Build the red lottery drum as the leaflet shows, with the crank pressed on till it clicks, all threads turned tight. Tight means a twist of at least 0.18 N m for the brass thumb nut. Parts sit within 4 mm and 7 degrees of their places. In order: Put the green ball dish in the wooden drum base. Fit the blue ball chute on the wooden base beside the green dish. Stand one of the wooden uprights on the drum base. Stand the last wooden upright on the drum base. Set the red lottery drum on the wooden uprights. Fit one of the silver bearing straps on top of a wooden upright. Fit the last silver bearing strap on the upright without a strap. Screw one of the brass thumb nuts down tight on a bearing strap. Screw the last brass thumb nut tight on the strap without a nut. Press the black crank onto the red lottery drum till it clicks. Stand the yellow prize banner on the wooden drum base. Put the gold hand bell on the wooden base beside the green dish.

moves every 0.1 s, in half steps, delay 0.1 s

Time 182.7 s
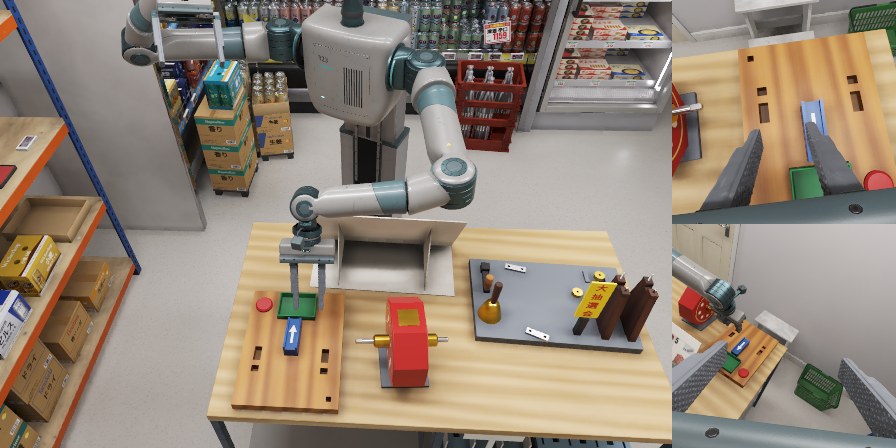C546 R408653533518551416407480468128e347680617 L477764435498589455400500504050e563695472

L632468526493494498500
L632466526493494498500
L632468526493494498500
L634468524493494501500
L634468524494496499497e620484549
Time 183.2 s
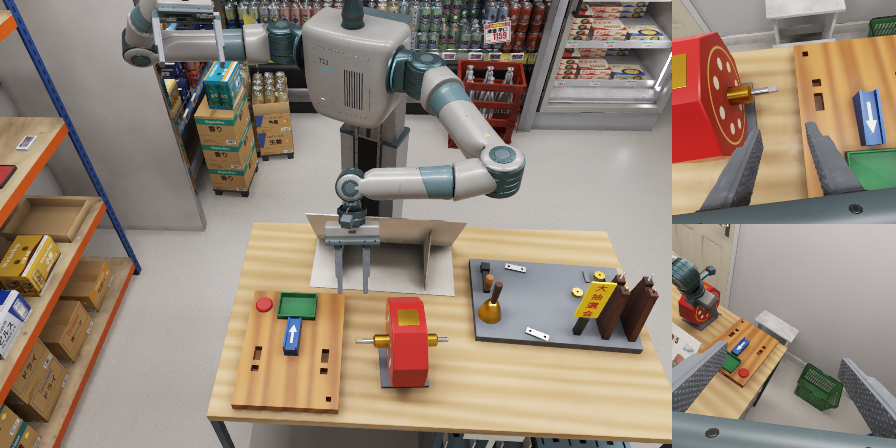C546 R409653533518551416407480468128e347681616 L507756441500586450400500500050e595691479

L634468524494496499500
L633468523496496498500
L631470521496496498500
L630468520497496500500
L630466520497496500500
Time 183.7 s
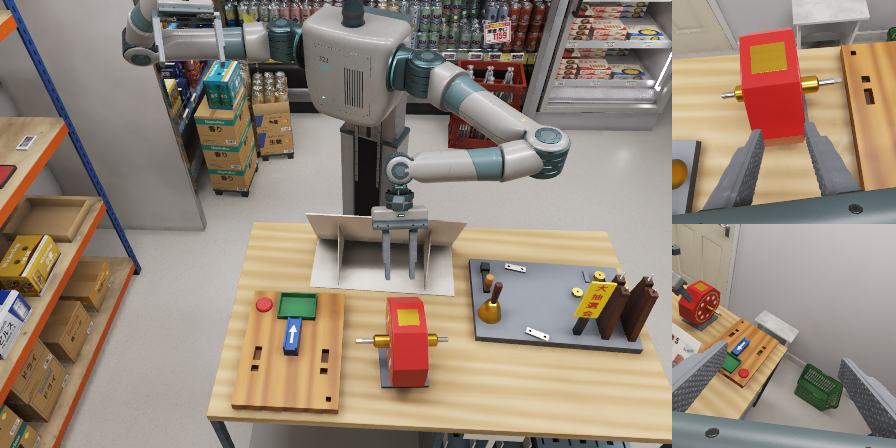C546 R409653533518551416407480468128e347681617 L533750445501585447400500497047e617689490

L630466520497498500500
L633468520497498500500
L632468519497498500500
L632468519
L630468517
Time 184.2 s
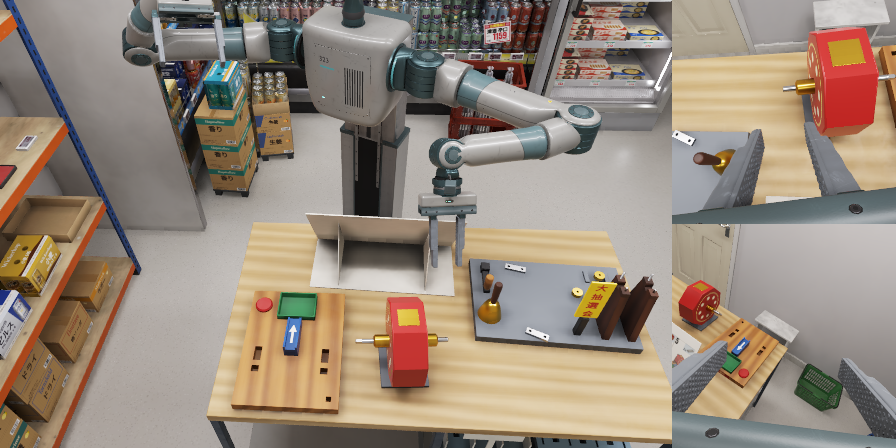C546 R409653533518551416407480468128e347681617 L562743449502583445400499496047e641689513

L630472517499498498500e571510621
Re501504494 L632476516496500498500e562516623
L634482514e555518623
L634484514494502499500e543518622
L632492513e537518617
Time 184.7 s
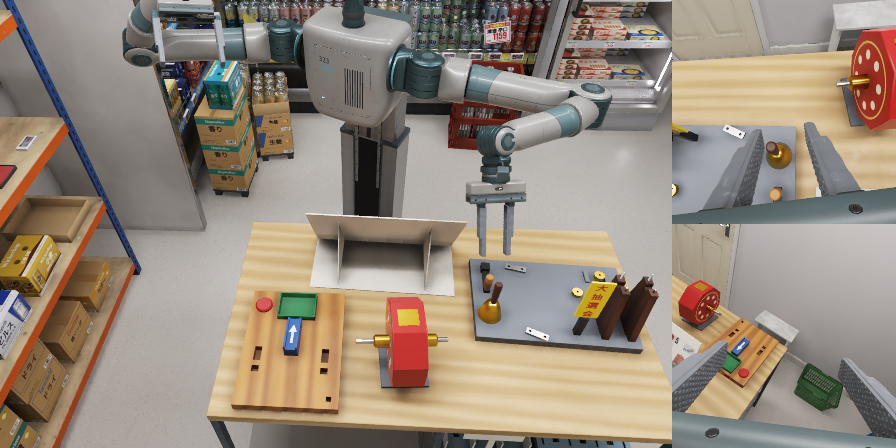C546 R409653533518551416407480468128e347681616 L590737452502582443400500496047e657691540

L630496510494502499500e529518611
L619500509494502499500e520516597
L606502506494504499500
L595506505494504499500
L589510504494504499500
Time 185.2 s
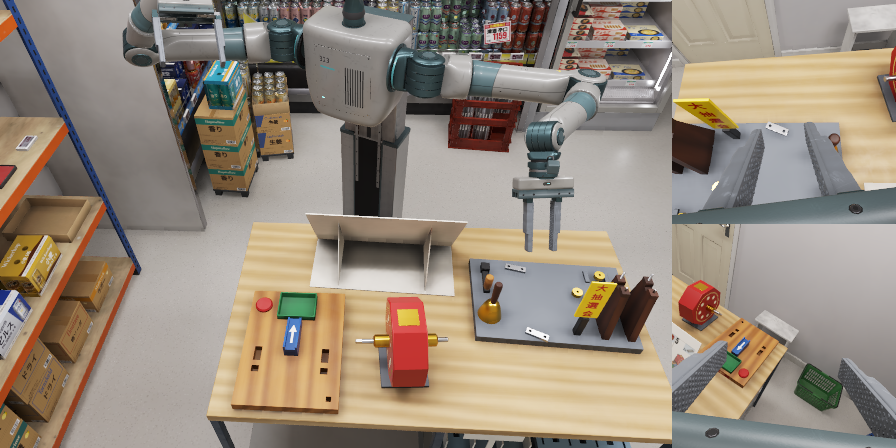C546 R409653533518551416407480468128e347681616 L617737453501580441400499498047e663695564

L586512504494504499500
L585512503493504501500e502516550
L585514503493504501500
L587516501492506499500
L584520501493506498500
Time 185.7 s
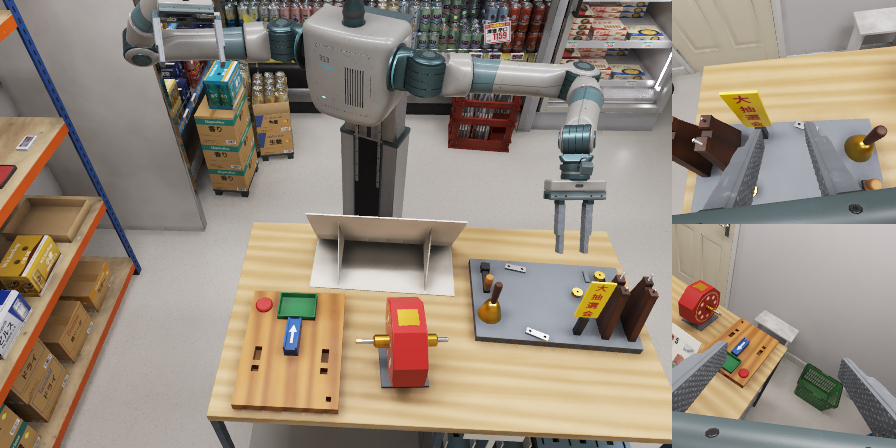C546 R409653533518551416407480468128e347681616 L638740453498577437400499502047e664698578

L584522501493506498500e499518530
L582524500493506501500
L582526500493506501500
L580528499492506499500
L577528499492506499500
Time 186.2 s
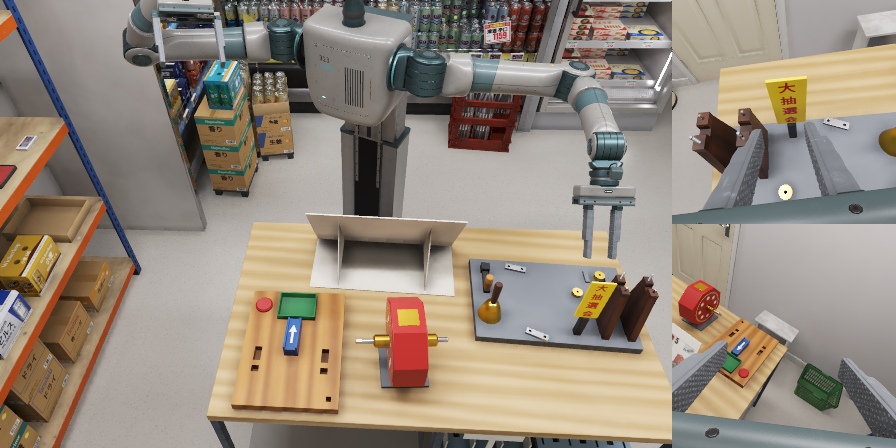C546 R409653533518551416407480468128e347681616 L654745453495575434400499506047e664701582

L567524499493506498500e497526503
L554518500494506499500e497522500
L531510500e499514496
Le500502497
hold
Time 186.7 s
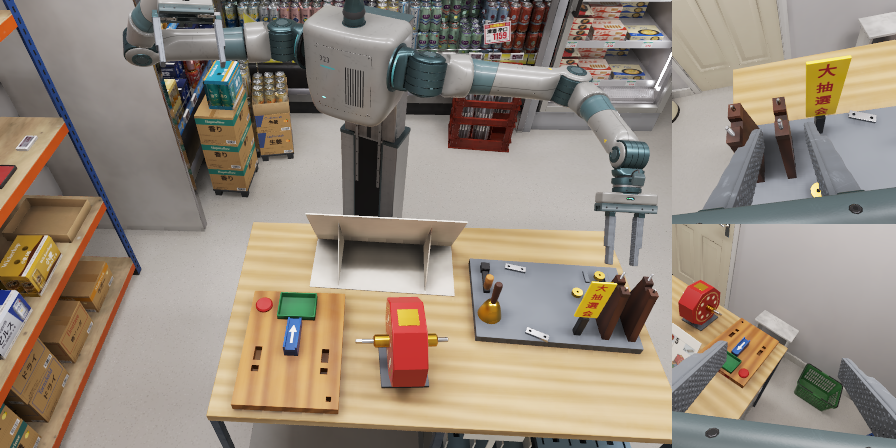C546 R409653533518551416407480468128e347681616 L668751452492571430401500511047e663705584

hold
hold
hold
hold
L497498503
L495496504
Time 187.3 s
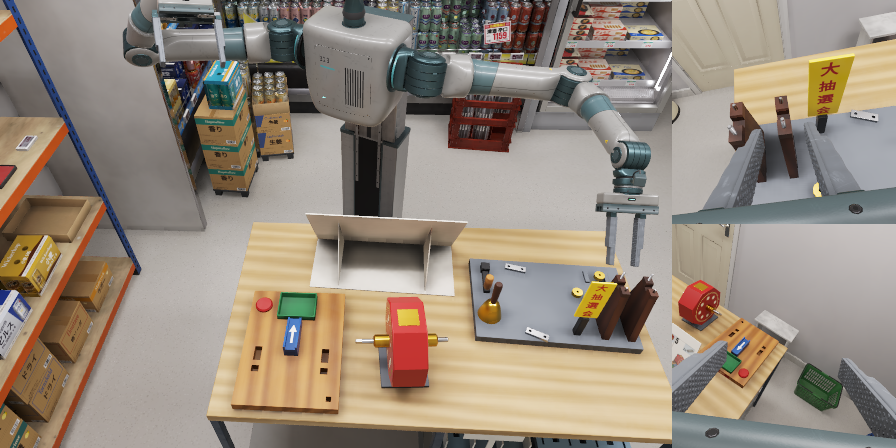C546 R409653533518551416407480468128e347681616 L668751452492571430401500511047e663705584

hold
hold
hold
hold
L498516491
L496534480
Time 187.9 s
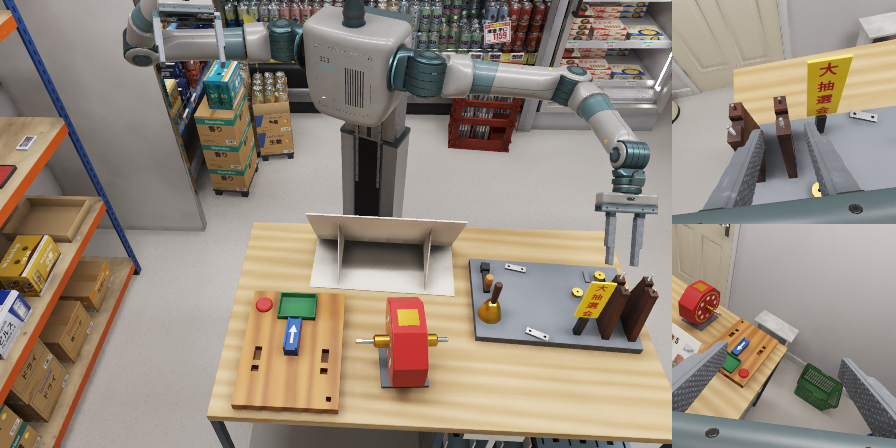C546 R409653533518551416407480468128e347681616 L668751452492571430401500511047e663705584

L496558464e498514460
L497572456e497520449
L496580451e496520441
L496578451502500499500e495516440
L495568460e494514445
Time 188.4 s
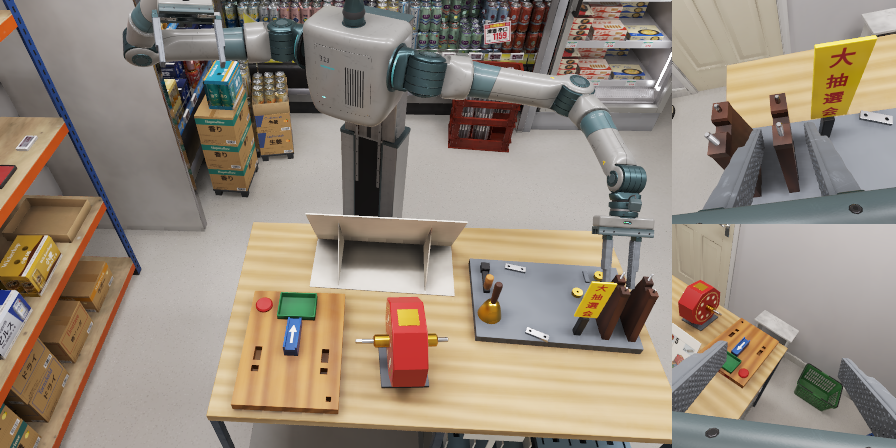C546 R409653533518551416407480468128e347681616 L667765443492571430401500511047e663708576

L496554467
L497542477
L498534481
hold
L500508497
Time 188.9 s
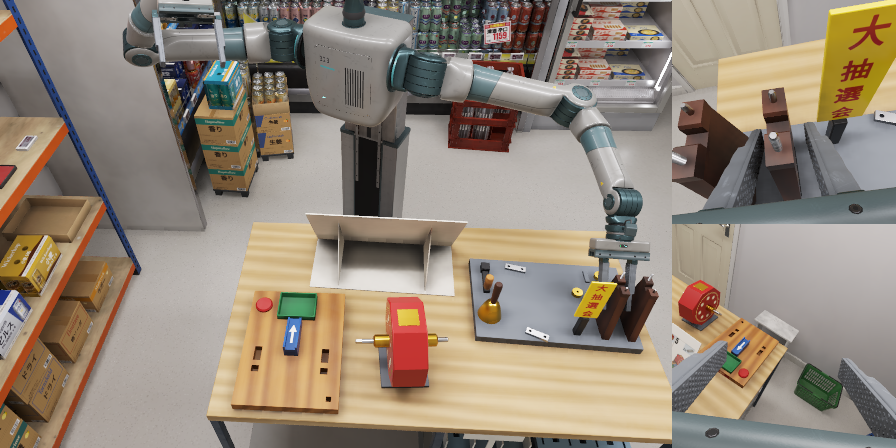C546 R409653533518551416407480468128e347681616 L666777436492572431401500511047e661710565

L498500501
hold
hold
L500496503500500500460
L500496503500500500460
L500496503500500500462
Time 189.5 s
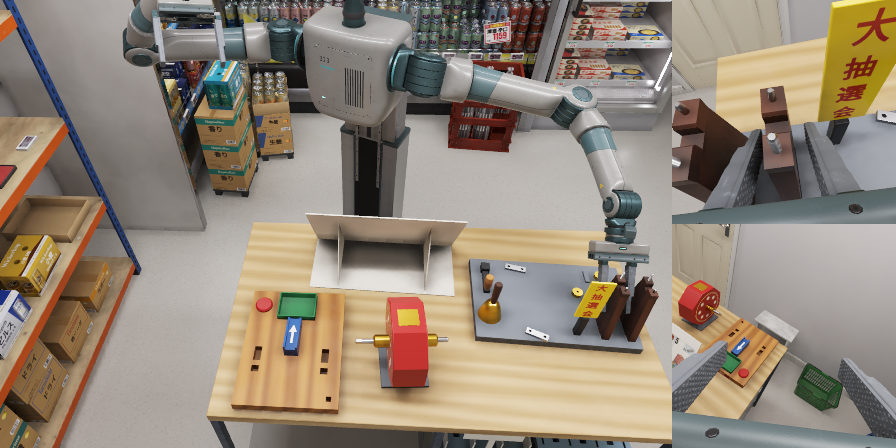C546 R409653533518551416407480468128e347681616 L666777436492572431401500511023e661710565

hold
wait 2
L500476503
L498454504
L494432508500498500500e505484512
L488424517503494500500e505482519
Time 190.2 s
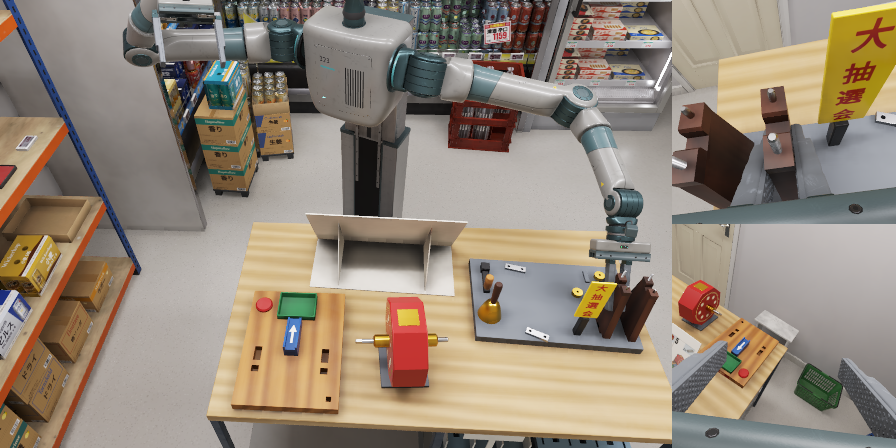C546 R409653533518551416407480468128e347681616 L666775436492572431401500511018e662709565

L475422539508488501500e507476531
L461422560514482501500
L450424580521476501500
L437422588524472501500e507460533
L424424583523474499500e504466517
